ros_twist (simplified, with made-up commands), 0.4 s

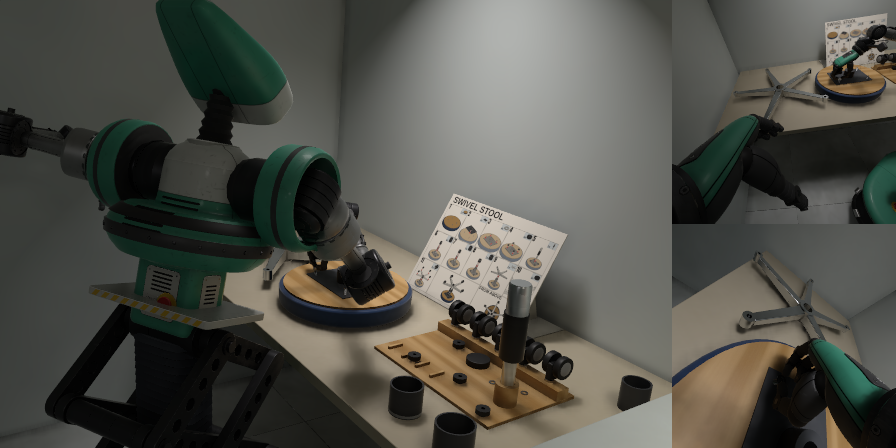R 599 38 78, 0 1 -100, 59 81 1, 3, tips 18 33 107, 19 58 108, 7 45 65, -10 42 58, -22 41 53. L 371 524 229, -15 -46 -88, -96 29 0, 96, tips 15 12 123, 21 -106 124, 4 -106 125, -12 -107 122, -28 -104 102. Base. Camera -989 -841 761, 85 44 -29, 48 -88 5

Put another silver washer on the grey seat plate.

right_twist: {linear: {x: 0.001, y: 0.001, z: -0.022}, angular: {x: 0.00, y: 0.00, z: 0.00}}
right_gripper: {position: 0.000}
right_thumb: {thumb_x: 0.000, thumb_y: 0.000, thumb_z: 0.000}
right_index: {index_x: 0.000, index_y: 0.000, index_z: 0.000}
right_middle: {middle_x: 0.000, middle_y: 0.000, middle_z: 0.000}
right_ring: {ring_x: 0.000, ring_y: 0.000, ring_z: 0.000}
right_little: {little_x: 0.000, little_y: 0.000, little_z: 0.000}
left_twist: {linear: {x: 0.000, y: 0.000, z: 0.000}, angular: {x: 0.00, y: 0.00, z: 0.00}}
left_gripper: {position: 0.096}
left_thumb: {thumb_x: 0.000, thumb_y: 0.000, thumb_z: 0.000}
left_index: {index_x: 0.000, index_y: 0.000, index_z: 0.000}
left_middle: {middle_x: 0.000, middle_y: 0.000, middle_z: 0.000}
left_ring: {ring_x: 0.000, ring_y: 0.000, ring_z: 0.000}
left_little: {little_x: 0.000, little_y: 0.000, little_z: 0.000}
cmd_vel: {linear: {x: 0.000, y: 0.000}, angular: {z: 0.000}}
